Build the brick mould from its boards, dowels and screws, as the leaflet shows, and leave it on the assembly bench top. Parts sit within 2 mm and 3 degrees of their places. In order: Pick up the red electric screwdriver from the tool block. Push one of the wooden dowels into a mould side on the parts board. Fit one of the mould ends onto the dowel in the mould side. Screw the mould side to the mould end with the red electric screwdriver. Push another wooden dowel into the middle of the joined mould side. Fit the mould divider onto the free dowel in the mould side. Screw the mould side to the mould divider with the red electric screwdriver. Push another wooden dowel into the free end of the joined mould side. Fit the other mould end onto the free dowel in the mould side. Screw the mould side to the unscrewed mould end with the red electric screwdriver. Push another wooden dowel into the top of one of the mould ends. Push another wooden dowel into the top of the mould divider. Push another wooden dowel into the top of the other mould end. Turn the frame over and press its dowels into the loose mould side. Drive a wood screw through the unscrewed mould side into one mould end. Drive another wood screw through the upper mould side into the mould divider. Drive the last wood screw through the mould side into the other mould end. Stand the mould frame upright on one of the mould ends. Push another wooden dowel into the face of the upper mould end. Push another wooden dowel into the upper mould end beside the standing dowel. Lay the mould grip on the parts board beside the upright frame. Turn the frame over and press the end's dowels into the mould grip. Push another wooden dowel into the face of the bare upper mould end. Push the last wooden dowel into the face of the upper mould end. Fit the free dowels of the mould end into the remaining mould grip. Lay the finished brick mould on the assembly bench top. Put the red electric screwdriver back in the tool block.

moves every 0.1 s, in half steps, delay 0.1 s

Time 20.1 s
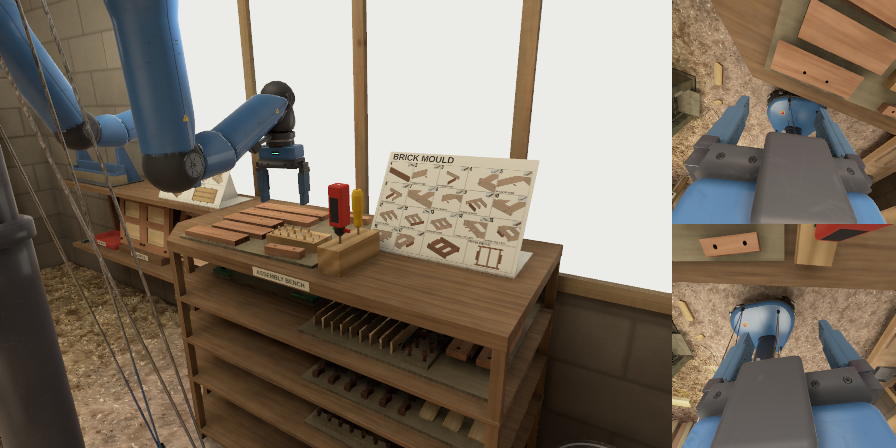C518 R465566495500600500592500462094e429531427 L375572579500600500592500462094e344521505

hold
B503503494
B509511479
R500500502 B517522461
B524529449
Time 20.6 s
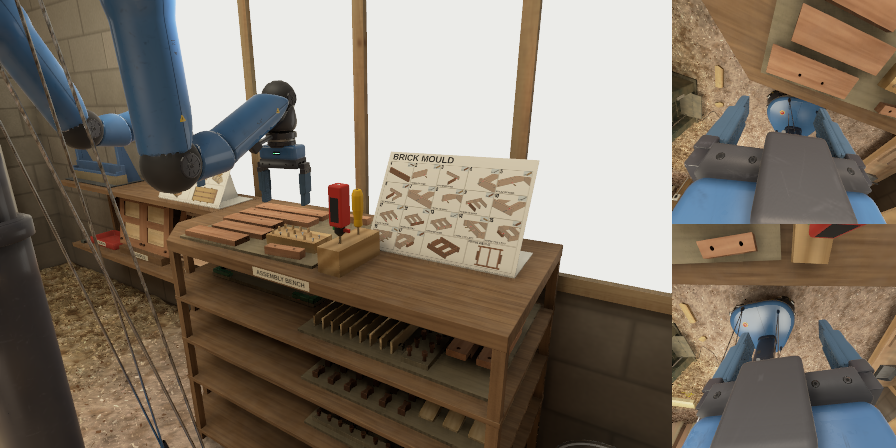C518 R466566493500600501590500456094e426531429 L382571582500600501590500456094e346521512

B526530446
B523527451
B516519465
B507508483
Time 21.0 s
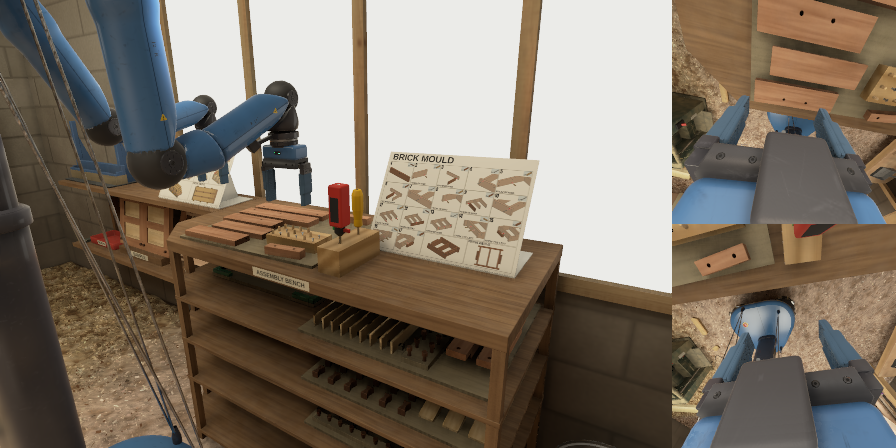C518 R467566496500600499583499444094e419531435 L397573596500600499583499444094e352521529

B503506487
B506514475
B513526457
B518534447
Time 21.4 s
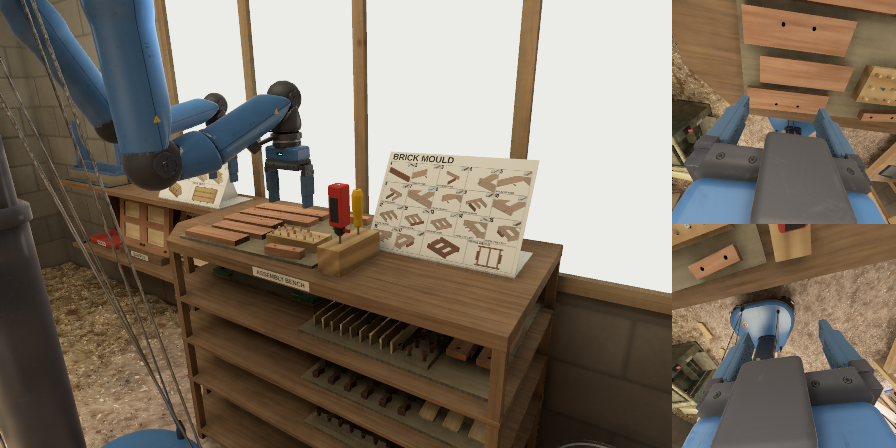C518 R468566489500600501578501437094e414531436 L406570594500600501578501437094e355521535

B519536446
B516531455
B510519471
B504507486
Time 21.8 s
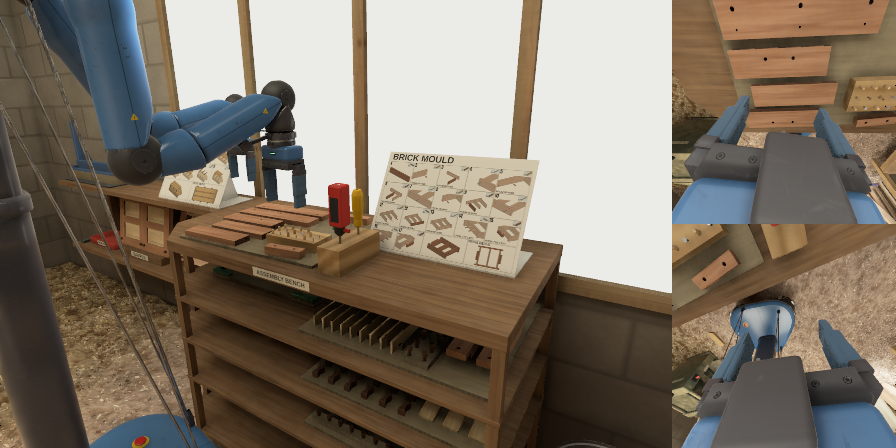C518 R465566493501600499569499427094e406531443 L418573606500600499569499428094e361521549

L505488479 B502507485
B504518470
B508531453
B511538446
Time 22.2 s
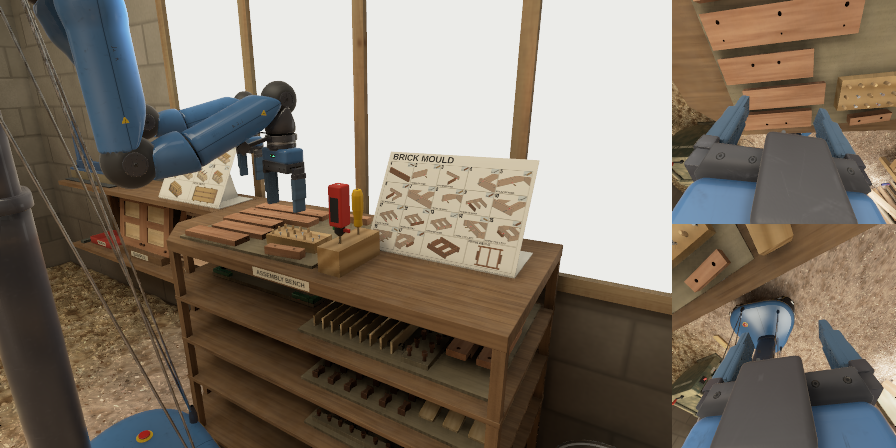C518 R465566484500600501562501422094e400531445 L428570600499600501562501422094e364521554

B511538449
B509531459
B505517475
hold
